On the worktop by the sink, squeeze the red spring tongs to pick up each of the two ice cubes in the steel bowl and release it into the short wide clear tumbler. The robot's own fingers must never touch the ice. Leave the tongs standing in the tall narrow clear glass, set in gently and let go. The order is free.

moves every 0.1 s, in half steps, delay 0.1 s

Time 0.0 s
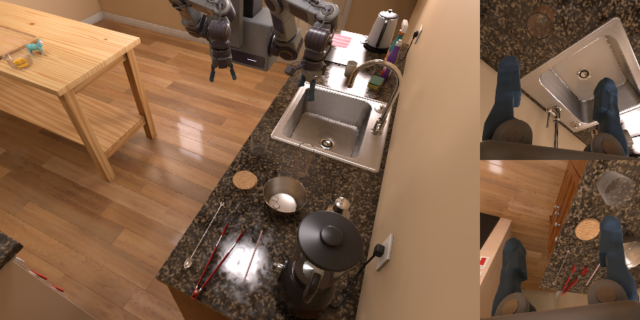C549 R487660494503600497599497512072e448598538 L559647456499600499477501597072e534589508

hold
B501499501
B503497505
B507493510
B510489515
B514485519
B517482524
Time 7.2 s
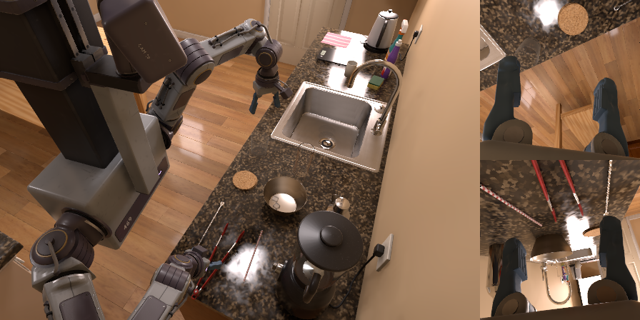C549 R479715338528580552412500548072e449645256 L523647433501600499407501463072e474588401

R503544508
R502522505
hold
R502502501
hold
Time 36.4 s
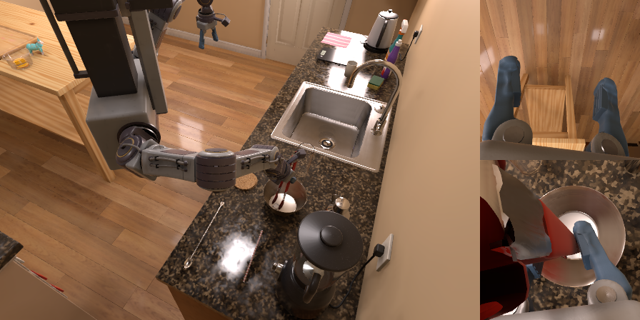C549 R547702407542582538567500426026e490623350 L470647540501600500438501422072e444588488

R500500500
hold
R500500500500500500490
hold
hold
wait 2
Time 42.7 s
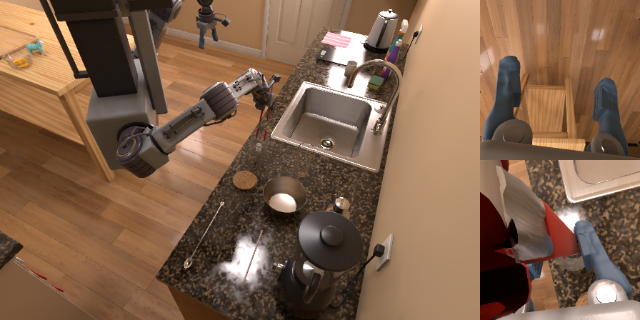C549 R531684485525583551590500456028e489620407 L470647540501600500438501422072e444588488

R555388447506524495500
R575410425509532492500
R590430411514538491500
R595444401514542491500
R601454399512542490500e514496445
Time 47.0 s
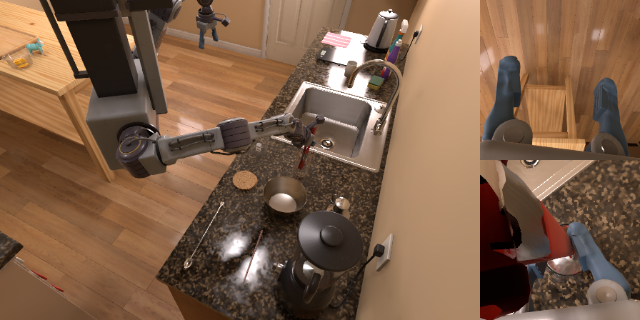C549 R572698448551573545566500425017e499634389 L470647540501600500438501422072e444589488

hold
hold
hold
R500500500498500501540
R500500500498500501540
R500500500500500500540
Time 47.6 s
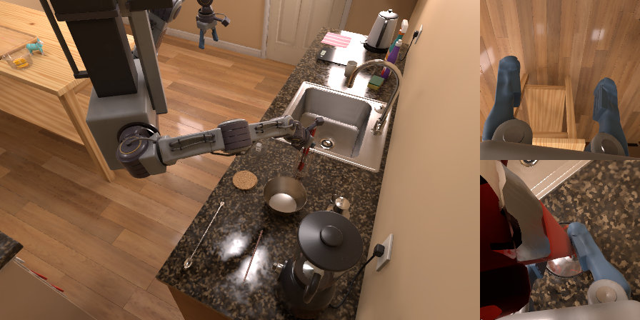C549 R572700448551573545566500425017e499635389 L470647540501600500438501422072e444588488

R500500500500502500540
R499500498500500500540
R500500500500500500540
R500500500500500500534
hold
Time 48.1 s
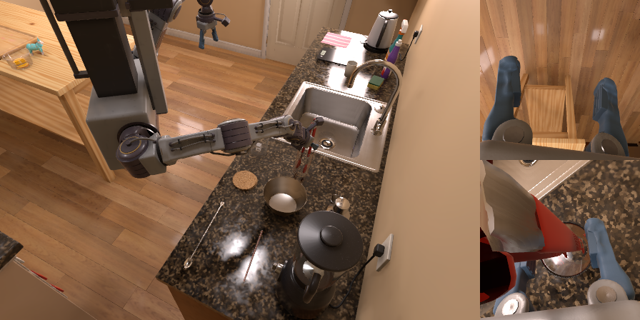C549 R572700448551573545566500424051e499635390 L470647540501600500438501422072e444589488

hold
hold
hold
hold
R493490495
R482474484e499472467
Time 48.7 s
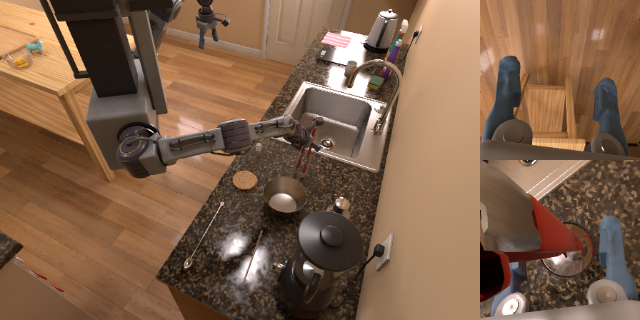C549 R572700448551573545565500424072e499635390 L470647540501600500438501422072e444588488

R467452470e495448444
R456432459e488432429
R447424455
R445424455
R451434460
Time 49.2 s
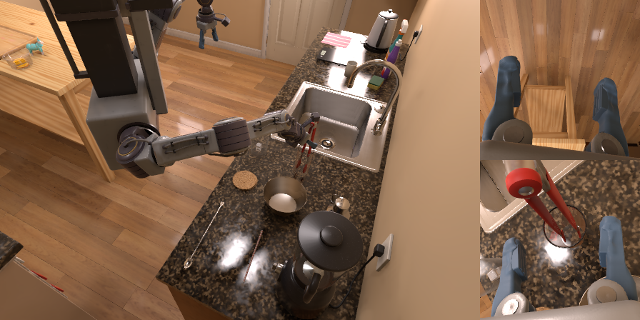C549 R564689442552573545565500424072e498625379 L470647540501600500438501422072e444589488

R462446467
R474462478
R484478487
hold
hold
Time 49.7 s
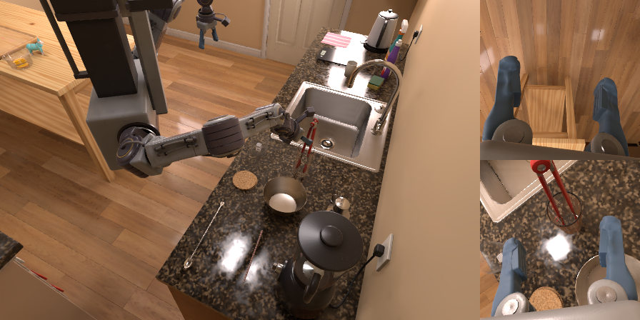C549 R558680436552573545565500424072e493616370 L470647540501600500438501422072e444589488

hold
hold
hold
hold
hold
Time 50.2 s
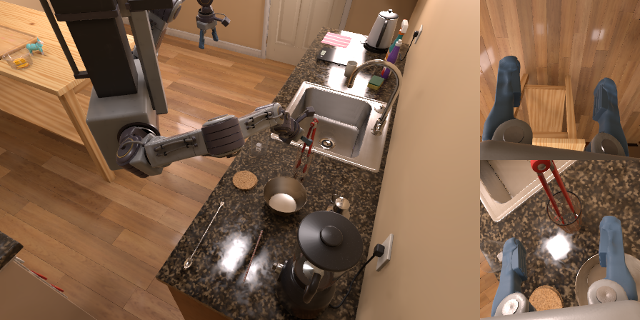C549 R558680436551573545565500424072e493616369 L470647540501600500438501422072e444589488

hold
hold
hold
hold
hold
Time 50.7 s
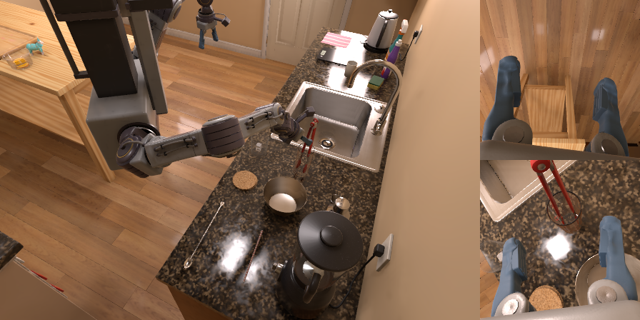C549 R558680436551573545565500424072e493616369 L470647540501600500438501422072e444589488

done
